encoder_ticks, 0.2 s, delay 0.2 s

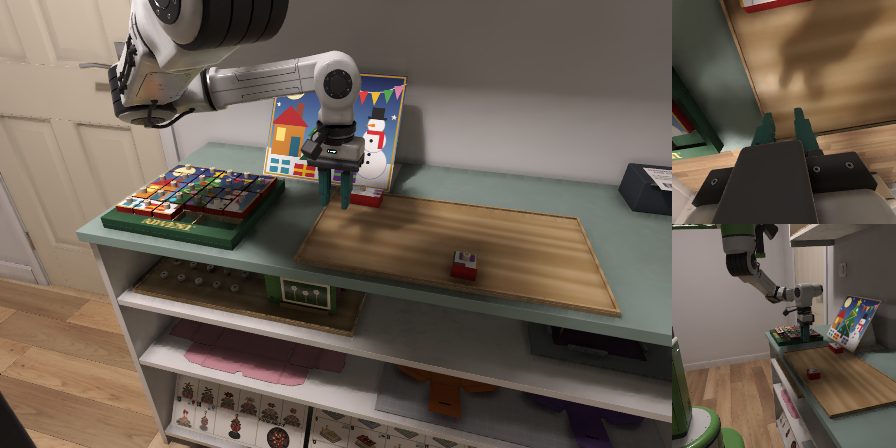R joints -62 64 104 132 -62 -98 -71, 592 -46 89, 0 1 -100, -1 -100 -1, 30. Torso joints 455. Base. Camera -86 -238 467, 82 23 -52, 27 -96 0
1342,2776,3227,3553,1346,929,1245,30,455,0,0,2048

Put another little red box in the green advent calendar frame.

1604,2759,3187,3498,1342,923,1053,30,454,0,0,2048
